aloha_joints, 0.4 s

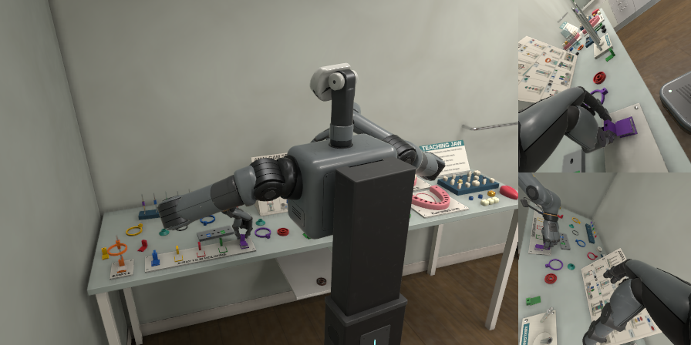R joints 18 61 -3 137 73 -84 13, 481 -200 1169, 0 0 -100, 77 64 0, 96, tips 17 -13 122, 29 106 123, 6 107 125, -18 107 121. L joints 29 67 -54 115 80 -49 -37, 465 186 894, -1 10 -99, -19 98 10, 5, tips 17 -30 123, 25 -60 125, 6 -45 64, -13 -42 57. Torso joints 768. Base. Camera -822 576 1754, 86 -32 -40, -37 -93 -4
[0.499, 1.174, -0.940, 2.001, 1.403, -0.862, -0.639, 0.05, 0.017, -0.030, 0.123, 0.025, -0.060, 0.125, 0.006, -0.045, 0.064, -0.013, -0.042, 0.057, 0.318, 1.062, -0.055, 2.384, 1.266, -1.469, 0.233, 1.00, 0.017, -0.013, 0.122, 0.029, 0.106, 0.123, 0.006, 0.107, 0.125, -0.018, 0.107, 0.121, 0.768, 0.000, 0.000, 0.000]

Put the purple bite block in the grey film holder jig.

[0.499, 1.149, -0.952, 1.972, 1.388, -0.854, -0.648, 0.00, 0.019, -0.040, 0.121, 0.024, -0.051, 0.121, 0.006, -0.044, 0.064, -0.013, -0.041, 0.057, 0.319, 1.062, -0.057, 2.382, 1.266, -1.469, 0.232, 1.00, 0.017, -0.013, 0.122, 0.029, 0.106, 0.124, 0.006, 0.107, 0.125, -0.018, 0.107, 0.121, 0.767, 0.000, 0.000, 0.000]
